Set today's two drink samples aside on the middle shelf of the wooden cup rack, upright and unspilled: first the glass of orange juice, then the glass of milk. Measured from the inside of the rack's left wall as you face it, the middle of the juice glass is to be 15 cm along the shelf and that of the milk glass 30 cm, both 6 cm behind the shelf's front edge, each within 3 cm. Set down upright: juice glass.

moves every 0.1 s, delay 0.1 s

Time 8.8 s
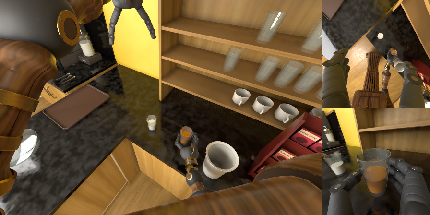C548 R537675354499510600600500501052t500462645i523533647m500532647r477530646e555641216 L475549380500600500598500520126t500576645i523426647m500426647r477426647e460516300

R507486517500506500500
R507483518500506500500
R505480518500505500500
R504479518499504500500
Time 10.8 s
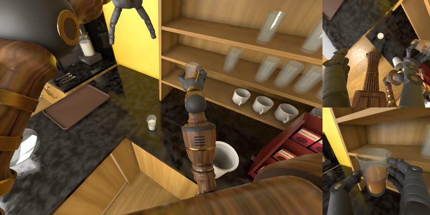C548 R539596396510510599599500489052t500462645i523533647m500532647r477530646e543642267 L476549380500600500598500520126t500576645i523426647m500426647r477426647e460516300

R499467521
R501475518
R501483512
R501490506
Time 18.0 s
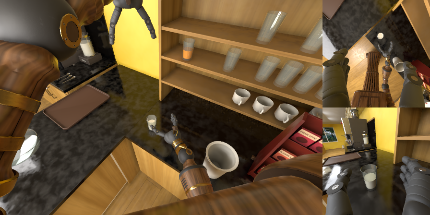C548 R502667370451504587587499549119t500430645i523568647m500567647r477567647e549645237 L476549380500600500598500520126t500576645i523426647m500426647r477426647e460518300

R488518500495493498500
R493510500497495498500
R496505500
R499501500
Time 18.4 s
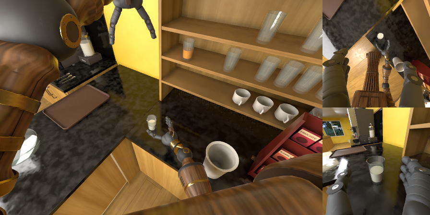C548 R497674370444510582582500557119t500430645i523568647m500567647r477567647e549645241 L476549380500600500598500520126t500576645i523426647m500426647r477426647e460518300

hold
hold
R498503502t500502500i500498500m500498500r500498500
R495508505t500511500i500490500m500490500r500490500
R491514511499500500500t500512500i500489500m500489500r500489500
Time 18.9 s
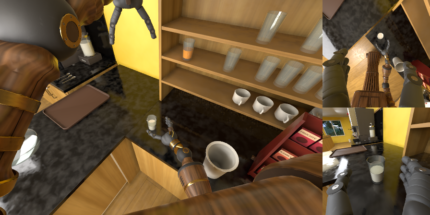C548 R497675370443510582582499557118t500431645i523567647m500567647r477567647e549645242 L476549380500600500598500520126t500576645i523426647m500426647r477426647e460518300

R488519516i500489500m500489500r500489500
R485521520t500506500i500489500m500489500r500489500
R484521522t500505500i500489500m500489500r500489500
R485515520t500505499i500489500m500489500r500489500
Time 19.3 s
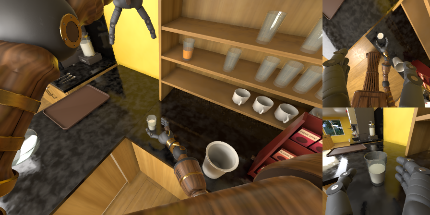C548 R491683378443511582582500557091t500442646i523552647m500552647r477552647e544644256 L476549380500600500598500520126t500576645i523426647m500426647r477426647e460518300

R488510516t500507499i500489500m500489500r500489500
R492505511t500508499i500489500m500488500r500488500
R495502507t500509500i500488500m500488500r500488500
Rt500510500i500489500m500490500r500490500
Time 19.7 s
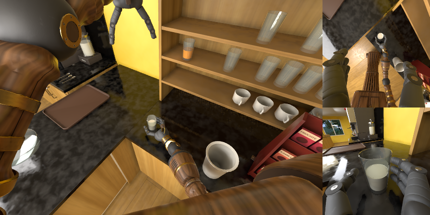C548 R487687384443511582582500557074t500448645i523541647m500540647r477540647e542642263 L476549380500600500598500520126t500576645i523426647m500426647r477426647e460518300

Rt500510500i500500499m500495500r500495500
R500500500t500510500m500500499r500496500
Rt500511500i500504500m500502500
Rt500501500i500496500m500497500
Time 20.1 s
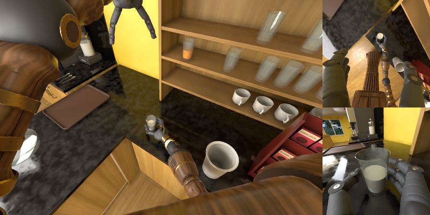C548 R486687385443511582582500557056t500459645i523536646m500533647r477532647e542642264 L476549380500600500598500520126t500576645i523426647m500426647r477426647e460518300

Rt500508498i500491499m500492499r500494498
Rt500516496i500487498m500488498r500489497
Rt500521495i500488498m500488497r500487497
R500499499t500522495i500488498m500487497r500487497
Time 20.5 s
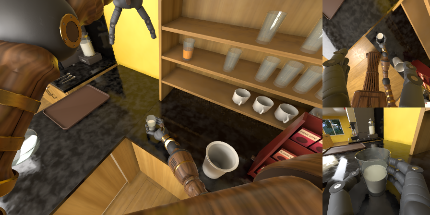C548 R486687385443511582582500557052t500461645i523533646m500531647r477530646e542642264 L476549380500600500598500520126t500576645i523426647m500426647r477426647e460518300

R500496499t500522495i500488498
R500491499
R501483500500499501500t500521496m500488498r500488498
R502478501
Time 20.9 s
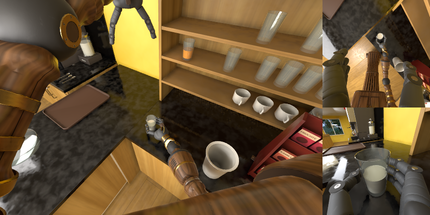C548 R486686385444511582582500557051t500461645i523532646m500531646r477529646e542642263 L476549380500600500598500520126t500576645i523426647m500426647r477426647e460518300

R505473503501498500500
R508471504501498500500
R510469505
R511466505500501500500t500520496i500490499m500489498
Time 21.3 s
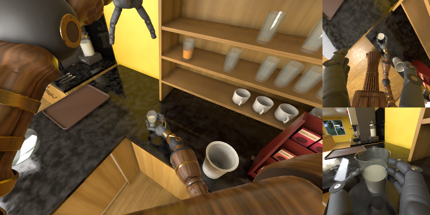C548 R488676386441511580581500559051t500461645i523532646m500530647r477529647e544643260 L476549380500600500598500520126t500576645i523426647m500426647r477426647e460518300

R513465504500503500500r500489498
R515465503500505501500t500519496
R517466503500506501500
R519466502500507500500
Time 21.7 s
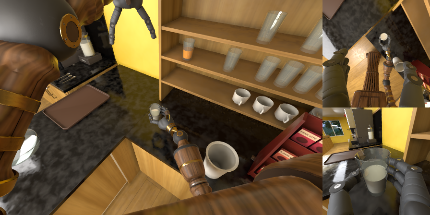C548 R494661388445511582583500556051t500461645i523532647m500531647r477529647e545644257 L476549380500600500598500520126t500576645i523426647m500426647r477426647e460518300

R521468500500507500500
R523469500500508501500
R525469499500509501500
R526469498500509500500
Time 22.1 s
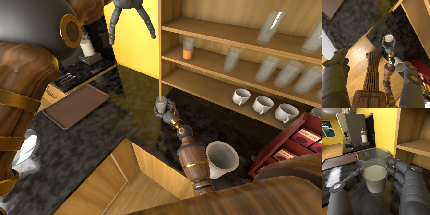C548 R504646389455511589589500545051t500461645i523532647m500531647r477529647e548645253 L476549380500600500598500520126t500576645i523426647m500426647r477426647e460518300

R528468498500510500500
R530467498501511500500
R532466497501513500500t500518497i500490498
R534465497500515500500
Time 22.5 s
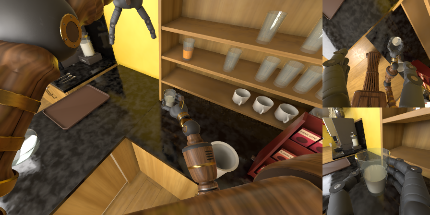C548 R516634389467511594594500533051t500461645i523532647m500531647r477529647e551645251 L476549380500600500598500520126t500576645i523426647m500426647r477426647e460518300

R536464497500517501500
R537463498500518501500
R535463499500519500500
R533464501500519500500
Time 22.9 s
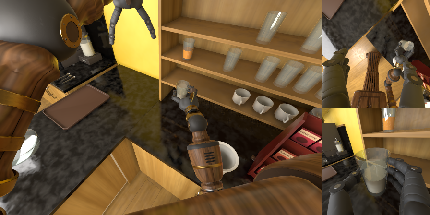C548 R534617388493511599600501507051t500461645i523532647m500530647r477529647e551645254 L476549380500600500598500520126t500576645i523426647m500426647r477426647e460518300

R531465503500519500500
R529465504500519500500
R524465507500518500500
R520465510499517500500
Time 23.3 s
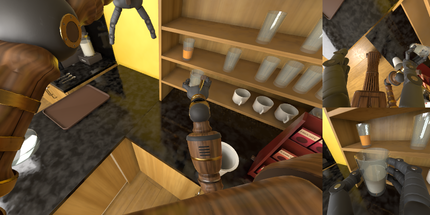C548 R547603389517511598598501482051t500461645i523532647m500530647r477529647e548644261 L476549380500600500598500520126t500576645i523426647m500426647r477426647e460518300

R515467513499515500500
R510471515500512500500
R507477515
R505482513500502500500
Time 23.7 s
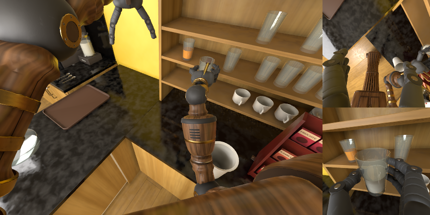C548 R555588395539511591592501460051t500461645i523532647m500530647r477529647e542637279 L476549380500600500598500520126t500576645i523426647m500426647r477426647e460518300

R504489509
R503493504
hold
R499498499 L499499498
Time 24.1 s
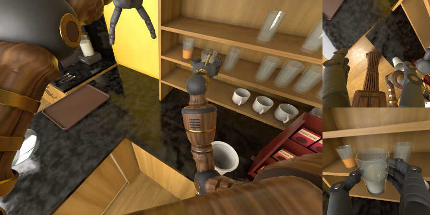C548 R556585398540511591591501460051t500461645i523532647m500530647r477529647e543636283 L476549380500600500598500520126t500576645i523426647m500426647r477426647e460517300

R497499500 L497500500
hold
hold
R503499505
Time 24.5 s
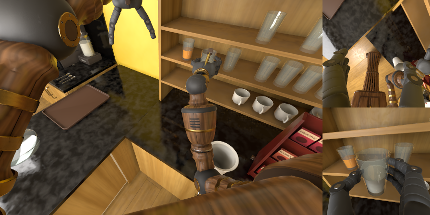C548 R556584399540511591592501460051t500461645i523532647m500530647r477529647e543636283 L475549380500600500598500521126t500576645i523426647m500426647r477426647e460517300

R506498511
R510497521 L502499498
R513498529
R514499532500500499500
